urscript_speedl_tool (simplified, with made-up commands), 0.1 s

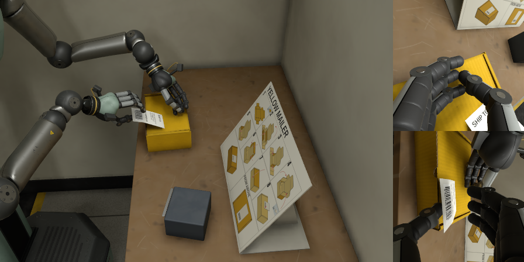R -218 799 1021, 72 51 47, 51 -85 14, 32, tips 0 -29 143, 23 21 146, 0 21 146, -23 21 146. L -74 841 1085, 54 64 -55, -34 -43 -84, 0, tips 0 9 145, 23 -2 146, 0 -6 148, -23 5 142. Base. Camera 942, -1 66 75, 100 2 0

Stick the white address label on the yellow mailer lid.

right: speedl(in_tool([-0.003, -0.002, -0.016, 0.00, 0.00, 0.00]), a=5)
right: rq_move(197)
right: set_thumb([0.000, 0.013, 0.001])
right: set_index([0.000, 0.000, 0.000])
right: set_middle([0.000, 0.000, 0.000])
right: set_ring([0.000, 0.000, 0.000])
left: speedl(in_tool([-0.003, -0.002, 0.003, 0.00, 0.00, 0.00]), a=5)
left: rq_move(255)
left: set_thumb([0.000, 0.000, 0.000])
left: set_index([0.000, 0.000, 0.000])
left: set_middle([0.000, 0.000, 0.000])
left: set_ring([0.000, 0.000, 0.000])
set_base([0.000, 0.000, 0.00])
